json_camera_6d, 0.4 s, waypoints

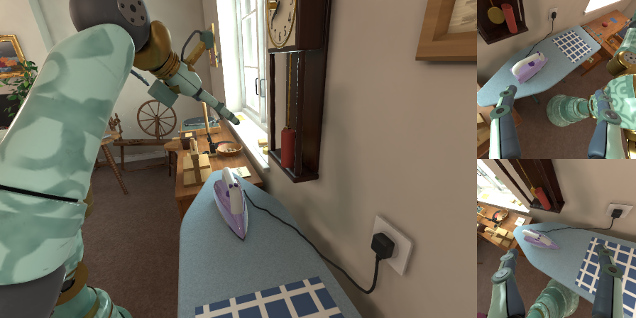R -38 -80 362, 48 31 82, 65 50 -57, 83, tips 0 -49 96, 0 49 97. L -321 -233 706, 60 77 -19, -53 21 -82, 83, tips 0 50 96, 0 -49 97. Camera 1385, -7 -91 -40
{"right": {"position": [-0.038, -0.080, 0.362], "rotation": [0.588, -0.808, -0.033, 0.652, 0.499, -0.571], "gripper": 0.083, "thumb": [0.000, -0.049, 0.096], "index": [0.000, 0.049, 0.097]}, "left": {"position": [-0.321, -0.233, 0.706], "rotation": [0.596, -0.598, -0.535, -0.530, 0.207, -0.822], "gripper": 0.083, "thumb": [0.000, 0.050, 0.096], "index": [0.000, -0.049, 0.097]}}

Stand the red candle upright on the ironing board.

{"right": {"position": [-0.020, -0.093, 0.454], "rotation": [0.621, -0.782, -0.054, 0.551, 0.485, -0.680], "gripper": 0.057, "thumb": [0.000, -0.034, 0.096], "index": [0.000, 0.034, 0.097]}, "left": {"position": [-0.321, -0.233, 0.707], "rotation": [0.595, -0.599, -0.536, -0.530, 0.208, -0.822], "gripper": 0.083, "thumb": [0.000, 0.050, 0.096], "index": [0.000, -0.049, 0.097]}}
